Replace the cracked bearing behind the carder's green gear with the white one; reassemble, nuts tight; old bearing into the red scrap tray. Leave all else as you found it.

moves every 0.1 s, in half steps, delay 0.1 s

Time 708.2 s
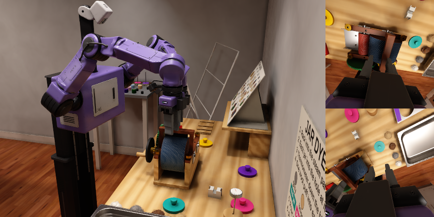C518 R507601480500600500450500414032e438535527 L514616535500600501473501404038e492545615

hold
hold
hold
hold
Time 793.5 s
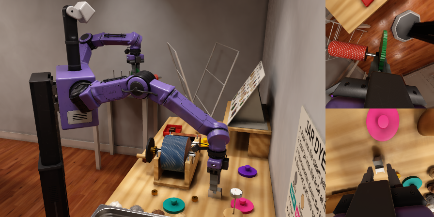C518 R549665495500600500464500407041e480569518 L458599691500600500413500451012e380550723

hold
hold
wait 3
R498498501
hold
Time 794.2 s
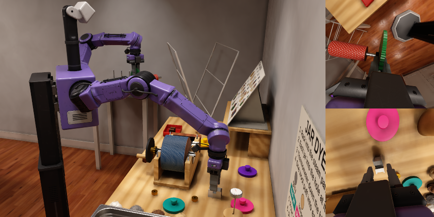C518 R549665495500600500464500407041e480569518 L458599691500600500413500451012e380550723

hold
R500500500
hold
hold
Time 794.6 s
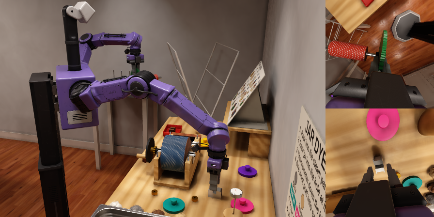C518 R549665495500600500465500407041e480569518 L458599691500600500413500451012e380550723

R502506500500498500500
R506512501500496500500
R504526499
R502538499
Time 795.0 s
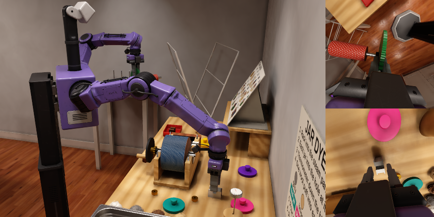C518 R550666495500600500466500406041e480570518 L458599691500600500413500451012e380550723

R500542498
R500536500
R500522500
hold
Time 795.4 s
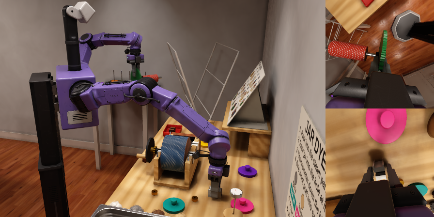C518 R550673495499600500466500406041e482575519 L458599691500600500413500451012e380550723

hold
hold
R498500500500500498460
hold
hold
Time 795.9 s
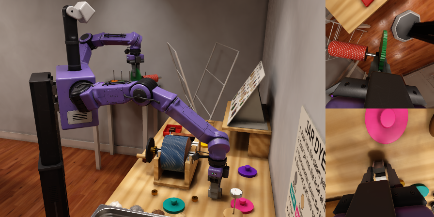C518 R550673495500600500466500406028e482575518 L458599691500600500413500451012e380550723

hold
R500500498
hold
hold
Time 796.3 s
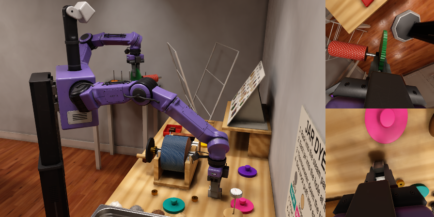C518 R550673495500600500466501406027e482575518 L458599691500600500413500451012e380550723

R500500500
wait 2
R498470501
R493436502
R489390503
R482360506e460406494
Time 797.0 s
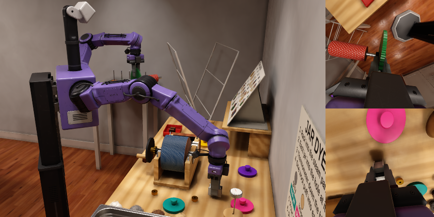C518 R550669495501600500466501406027e481571518 L458599691500600500413500451012e380550723

R480340507500500502500e451404496
R480336507
R478336505
R478336505
